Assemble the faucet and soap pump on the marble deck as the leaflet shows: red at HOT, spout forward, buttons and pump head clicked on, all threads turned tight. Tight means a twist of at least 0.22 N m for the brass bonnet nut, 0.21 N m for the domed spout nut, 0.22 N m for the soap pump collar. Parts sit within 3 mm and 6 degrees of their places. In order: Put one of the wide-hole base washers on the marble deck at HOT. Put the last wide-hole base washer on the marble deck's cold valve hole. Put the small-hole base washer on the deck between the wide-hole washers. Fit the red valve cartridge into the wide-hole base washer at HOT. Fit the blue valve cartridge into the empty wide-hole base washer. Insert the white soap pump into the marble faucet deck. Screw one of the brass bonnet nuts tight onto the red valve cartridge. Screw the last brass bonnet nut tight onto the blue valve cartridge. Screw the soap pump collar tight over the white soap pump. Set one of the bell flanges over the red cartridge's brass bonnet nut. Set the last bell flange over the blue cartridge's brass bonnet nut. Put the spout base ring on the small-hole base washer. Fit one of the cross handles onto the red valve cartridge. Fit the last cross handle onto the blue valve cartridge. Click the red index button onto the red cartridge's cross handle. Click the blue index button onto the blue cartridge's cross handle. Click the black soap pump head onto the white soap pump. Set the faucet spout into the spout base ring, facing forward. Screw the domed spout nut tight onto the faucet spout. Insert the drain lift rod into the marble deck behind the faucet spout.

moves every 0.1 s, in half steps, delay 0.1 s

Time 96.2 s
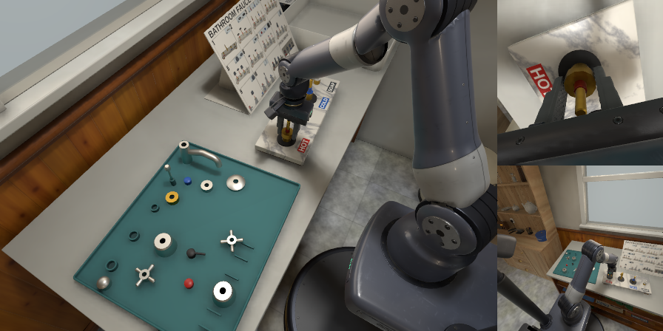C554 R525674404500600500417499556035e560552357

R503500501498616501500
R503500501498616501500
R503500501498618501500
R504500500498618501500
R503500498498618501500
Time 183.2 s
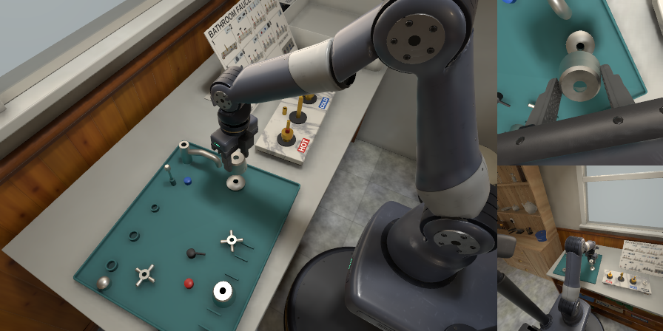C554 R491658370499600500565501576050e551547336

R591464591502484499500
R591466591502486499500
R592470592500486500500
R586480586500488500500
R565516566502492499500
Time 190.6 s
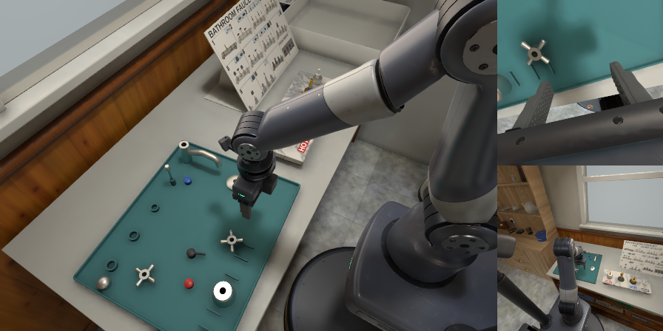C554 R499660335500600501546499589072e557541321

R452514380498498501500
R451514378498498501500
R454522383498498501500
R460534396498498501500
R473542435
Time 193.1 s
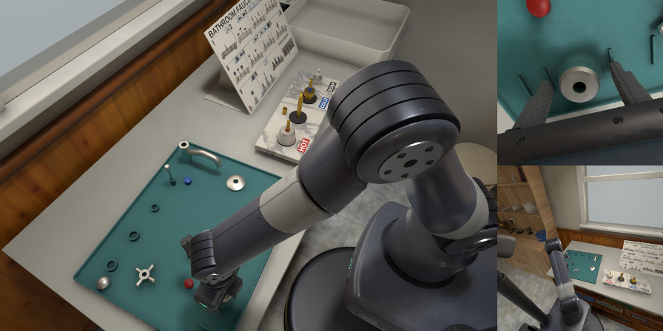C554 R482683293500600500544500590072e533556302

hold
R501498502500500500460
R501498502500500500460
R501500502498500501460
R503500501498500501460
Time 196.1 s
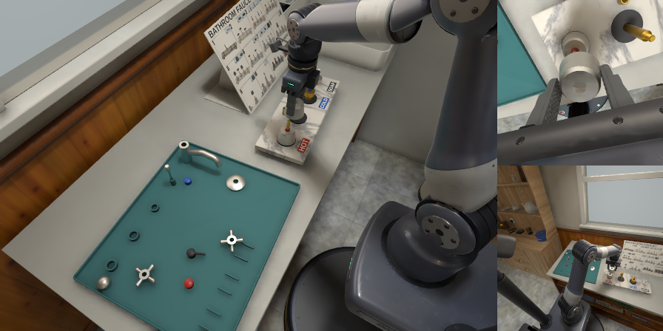C554 R530646408500600499548501588050e570543345

R546470614
R548470613502502499500
R547472611
R544494606
R539534593500502500500
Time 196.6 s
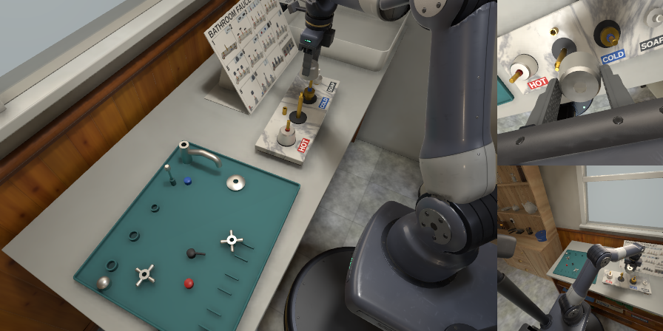C554 R542639439500600500549500587050e572551362

R527570565
R511588531
R502580508503500501500
R501560497
R500534496
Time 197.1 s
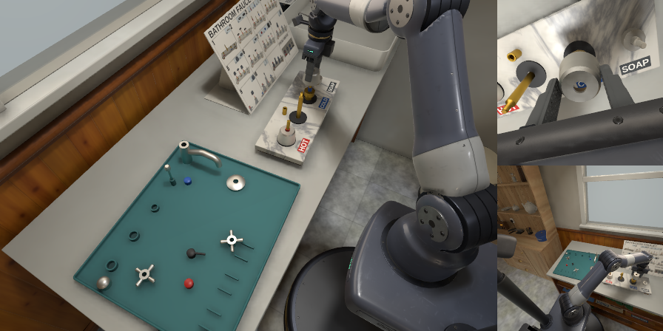C554 R547658451500600499550501587050e571564377

R500514496
hold
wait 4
R501496497
R500496496
hold
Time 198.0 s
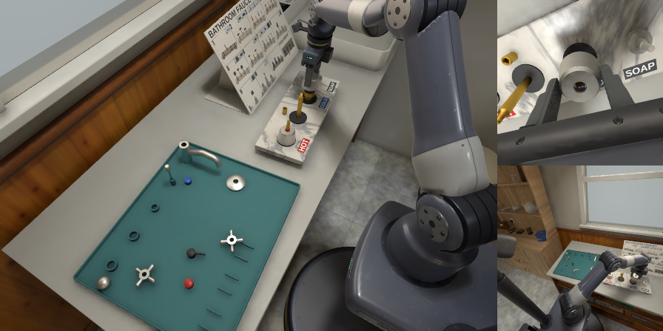C554 R547661451500600500550500587050e571565377

hold
hold
R502500499
R503502498
R503506498
R502508499
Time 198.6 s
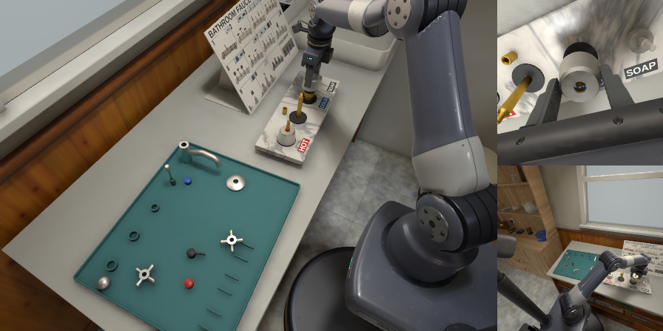C554 R547662450500600500550500587050e571565377

R502508499
R502508499
R501508497
R501510497
R501510497
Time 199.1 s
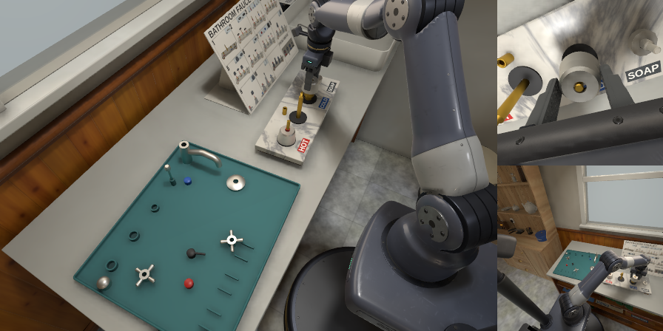C554 R547665450500600500550500587050e571566378

R502508499
R502508499
R500510500
R501510497
R501508497
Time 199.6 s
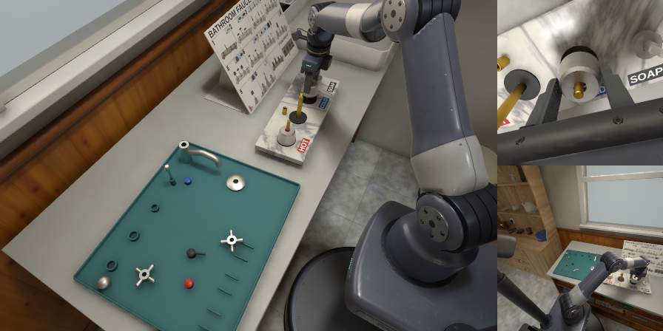C554 R547668451500600500550500587050e570567379

R501508497
R500508500
R500508500
R502508499
R501510497
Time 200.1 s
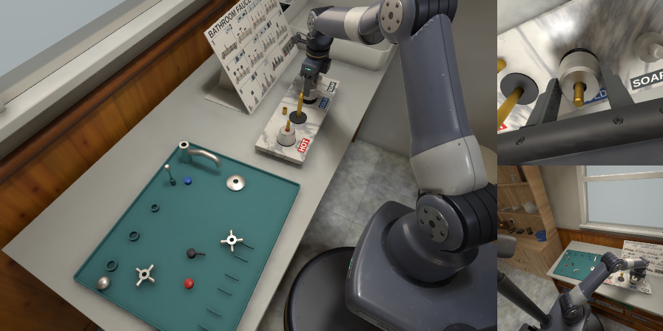C554 R547671450500600500550500587050e570569380

R501510497
R502512499499500498500
R502508499
R500506500
hold
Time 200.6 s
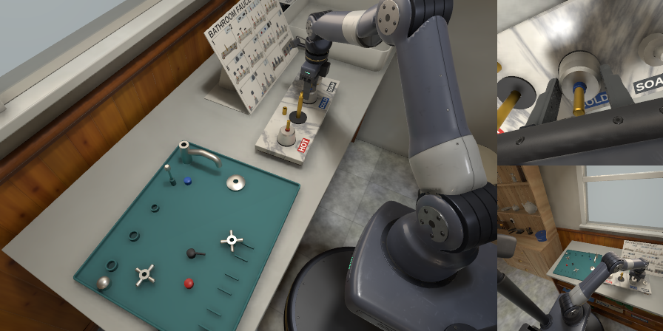C554 R547674450500600499550501587050e570570381

hold
R502498499
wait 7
R502498499500500500515
hold
hold
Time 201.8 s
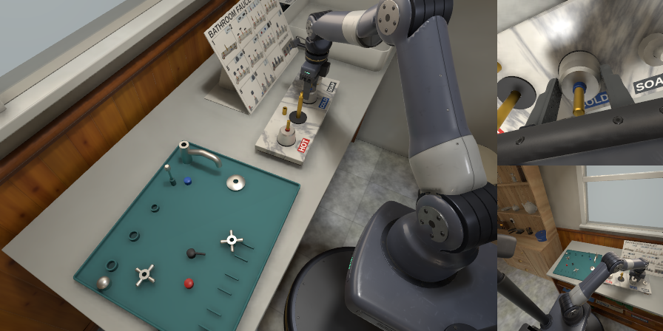C554 R547674450500600499550501587055e570570381

hold
R499494498
R499480498
R501462497
R501444497
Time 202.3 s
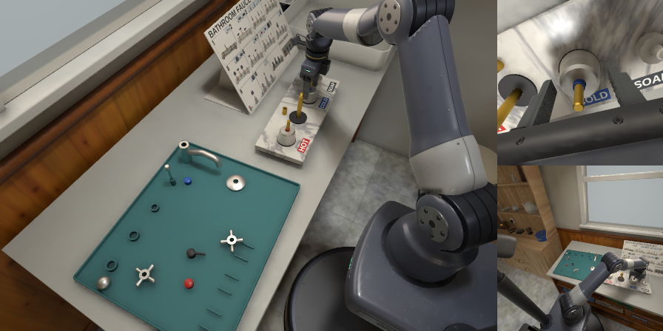C554 R547671450500600499550501587065e570569381

R501434497
R500422496500494500500
R492418486498482497509
R473424458498464492500
R452444426497446488500
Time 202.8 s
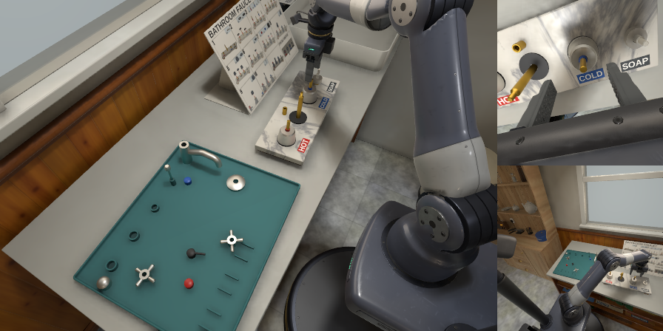C554 R546652448502600499541500591070e571562375

R441480407496436486500
R434512400497432483500
R434526400500428481500
R432526401503426482500
R431526403504424484500
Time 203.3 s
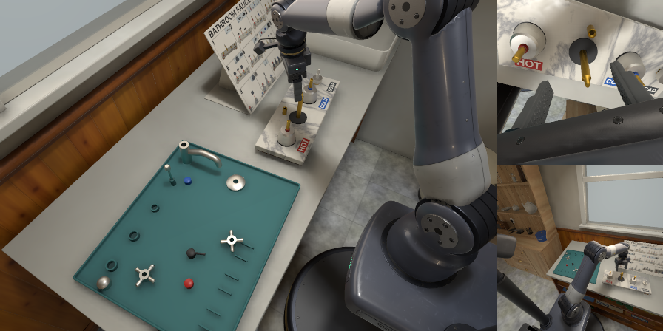C554 R528650423518598504479500598074e562553359

R431526406508426486500
R431524406511424487500
R432524408511424487500
R427524408512426488500
R424526406514428492500
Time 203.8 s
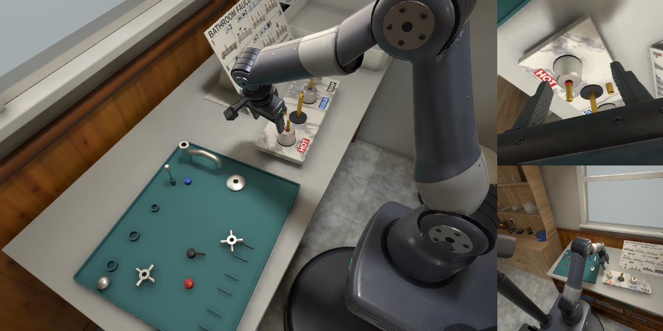C554 R509658397520594527419500559074e552549343

R423528404514430496500
R427534408514434496500
R436554424513442499500
R452570442510452501500
R475564469505472501500
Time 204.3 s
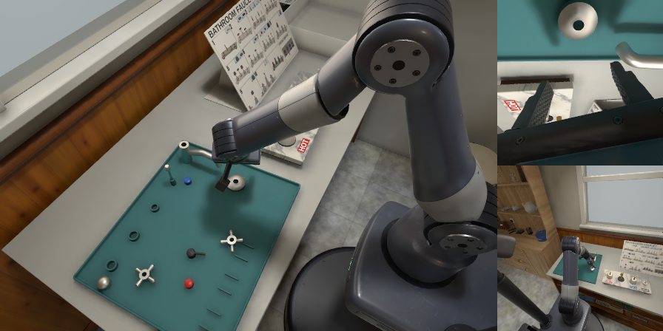C554 R489669373501588547400500501074e542551329

R492546491501490502500
R500524500
hold
hold
hold
hold
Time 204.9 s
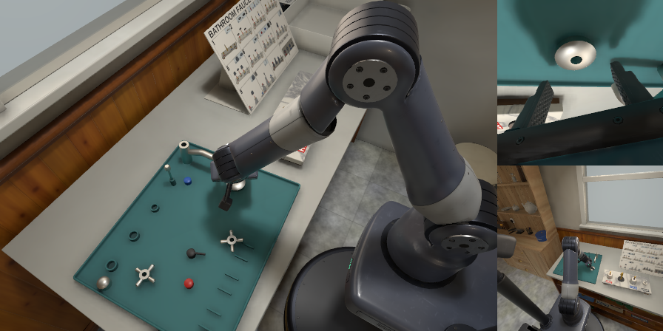C554 R487678370496588548400500492074e535555329

hold
R504500502
hold
hold
R501502502
R501518502
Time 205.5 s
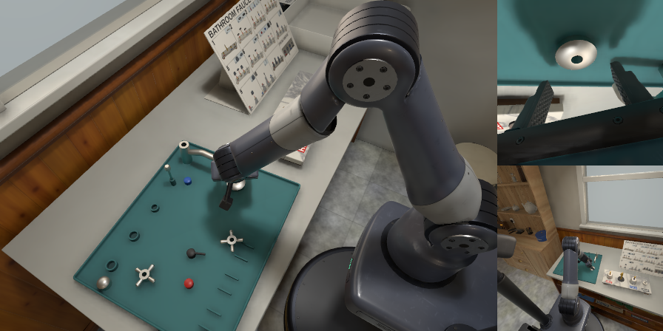C554 R487678371496588548400500492074e535555329

R501534502
R501536502
R498528501
R500516500
hold
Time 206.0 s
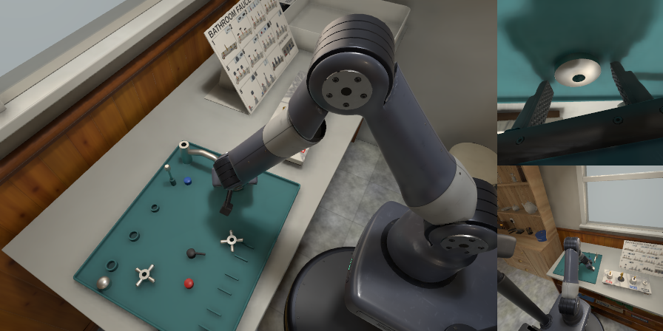C554 R486686371496588548400500492074e531560330

hold
hold
R503498501500500500460
R503498501500500500460
R503498501500500500460
R503498501500500500460
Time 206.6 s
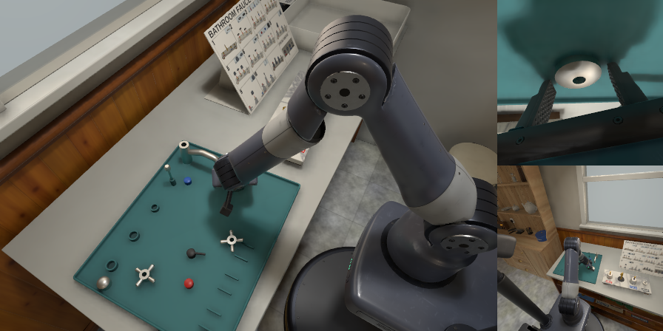C554 R487686371496588548400500492063e530560330

R500500500500500500460
R500500500500500500490
R505488501500502500490
R513470502500504500490
R539454503500516500500
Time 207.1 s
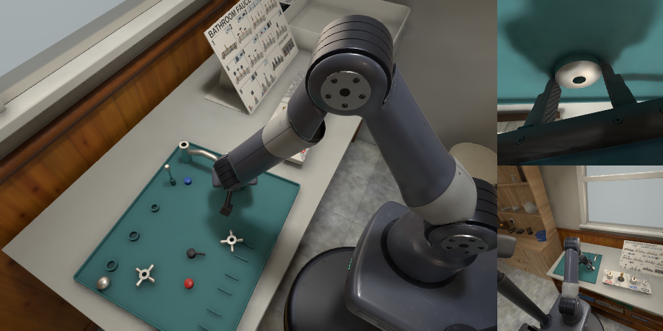C554 R487685371497588548400500493053e531560330

R576444506500532500500
R603440513500546500500
R617446521500556500500
R622450533500562500500
R617448545499566498500
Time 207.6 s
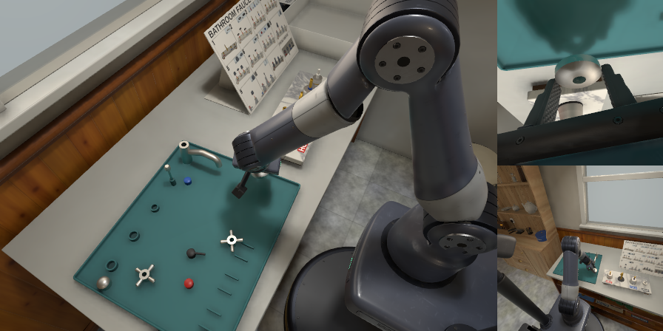C554 R507671374512588547403500525053e545549330

R606446558501570497500
R591444572501572497500
R573444585500570500500
R557444596500570500500
R539448605501566497500
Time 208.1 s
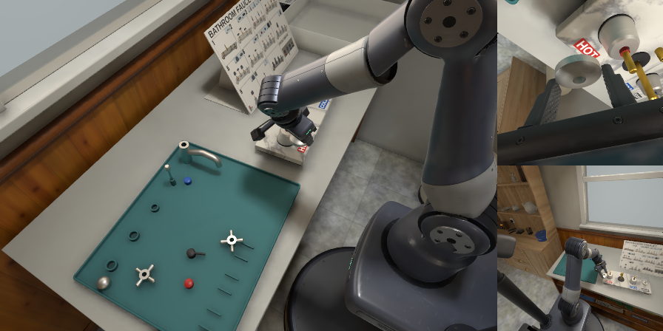C554 R534657391538588529438500579053e559544338

R522448612501564497500
R508458612502558499500
R496472611500552500500
R492494588500536500500
R494518550502518499500
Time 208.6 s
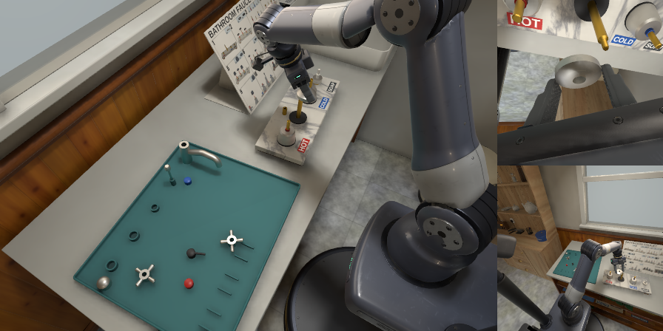C554 R539645421548587503492501600053e557555358

R497522518
R500512504
R500502500501500502500
hold
hold
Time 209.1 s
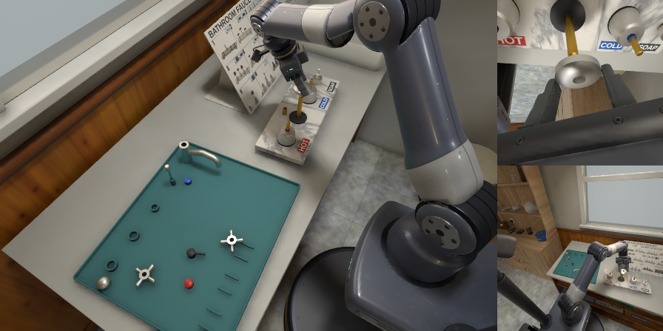C554 R538649428549587500500500600053e554561365

hold
hold
R502496496
hold
R501498497
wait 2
R502506496501500497500
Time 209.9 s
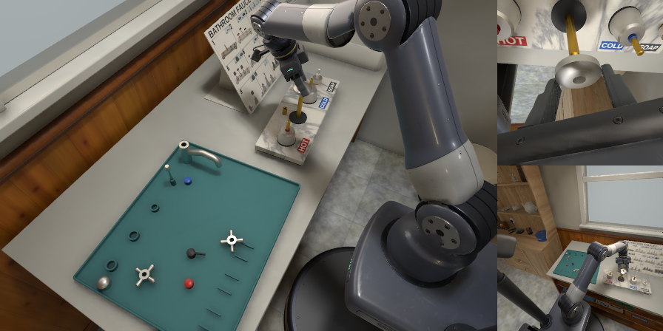C554 R538649428548588500500500600053e554561365

R502516496
R501524497502500499500
R502524499
R502526499
R502528499
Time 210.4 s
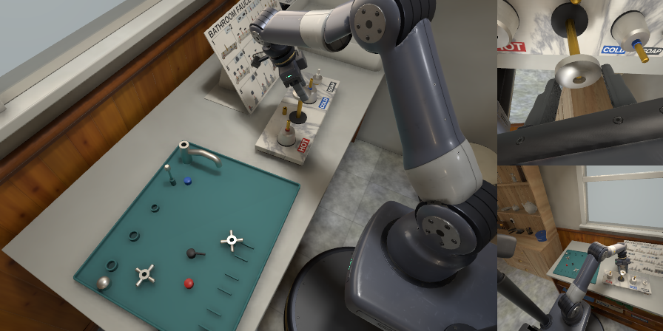C554 R538654427550587500500499600053e553562366

R500538500
R502546499
R502552499
R502552499
R501550497
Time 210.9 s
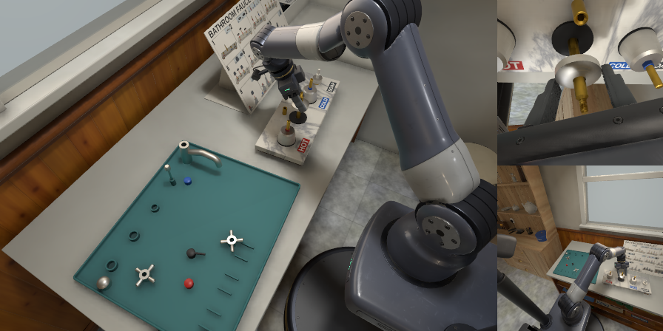C554 R538666427550587500500499600053e551567369

R499542498
R500530500
R502518499
R502506499
hold
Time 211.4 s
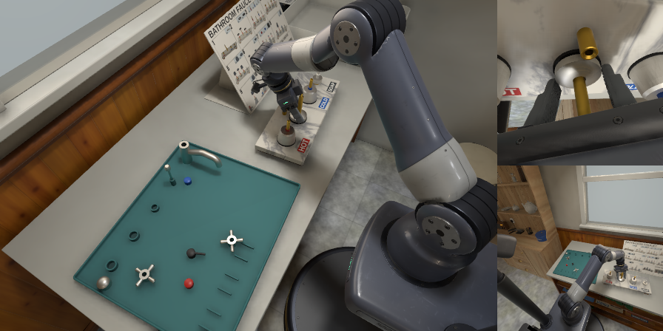C554 R538676427550587500500500600053e548572372

hold
R502500499500500500515
hold
hold
hold
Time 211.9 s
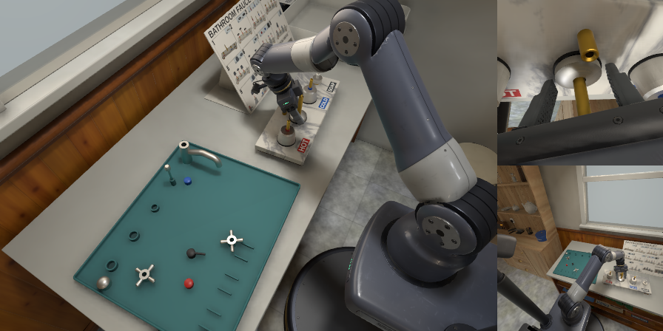C554 R538677427550587500500500600067e548573373

R502486499
R502466499
R501448497
R501438497
R502432499
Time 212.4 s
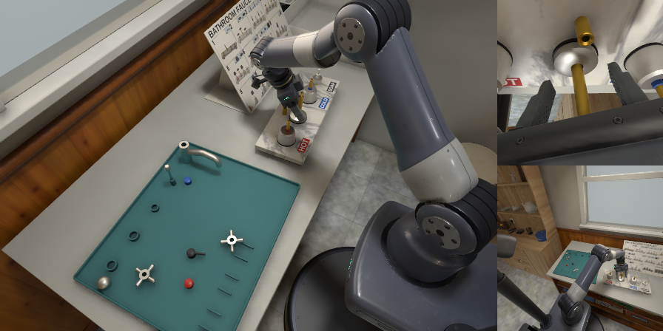C554 R538670427550587500500499600068e550569371

R502432499
R501430497
R498426492
R478440471499498503500
R448466435499496505500
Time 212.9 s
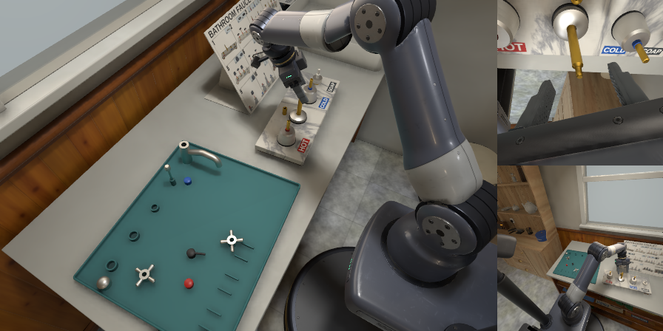C554 R538651427549587501500499600068e554561365

R426492406500496507481
R418510397501496509500
R417518398500496512500
R417520398498494513500
R417520398499494514500
